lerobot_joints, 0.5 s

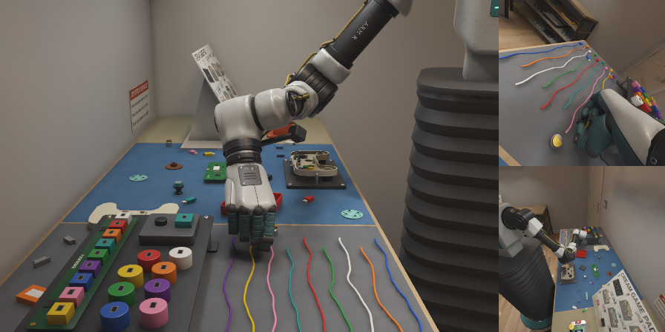R joints 1 38 99 57 -62 -30, 443 -362 5, 3 3 -100, 85 53 4, 5, tips 17 33 106, 18 61 108, 6 44 74, -10 40 66, -22 39 60. Torso joints 392. Base. Camera 1094 -125 372, -88 -35 -31, -37 93 0
{"j1.pos": 0.7, "j2.pos": 38.1, "j3.pos": 99.0, "j4.pos": 57.3, "j5.pos": -62.0, "j6.pos": -30.1, "grip.pos": 5, "thumb_x.pos": 17.3, "thumb_y.pos": 32.9, "thumb_z.pos": 106.4, "index_x.pos": 18.0, "index_y.pos": 61.0, "index_z.pos": 107.6, "middle_x.pos": 6.4, "middle_y.pos": 43.9, "middle_z.pos": 74.1, "ring_x.pos": -9.9, "ring_y.pos": 40.1, "ring_z.pos": 66.1, "little_x.pos": -21.6, "little_y.pos": 39.1, "little_z.pos": 59.8, "t1.pos": 391.5, "forward.pos": 0.0, "left.pos": 0.0, "turn_left.pos": 0.0}

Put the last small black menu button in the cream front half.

{"j1.pos": 0.7, "j2.pos": 38.1, "j3.pos": 99.0, "j4.pos": 57.4, "j5.pos": -61.9, "j6.pos": -30.2, "grip.pos": 0, "thumb_x.pos": 17.3, "thumb_y.pos": 37.9, "thumb_z.pos": 106.4, "index_x.pos": 18.2, "index_y.pos": 54.3, "index_z.pos": 107.7, "middle_x.pos": 6.2, "middle_y.pos": 43.9, "middle_z.pos": 73.8, "ring_x.pos": -9.9, "ring_y.pos": 40.5, "ring_z.pos": 66.1, "little_x.pos": -20.8, "little_y.pos": 39.1, "little_z.pos": 59.2, "t1.pos": 391.6, "forward.pos": 0.0, "left.pos": 0.0, "turn_left.pos": 0.0}
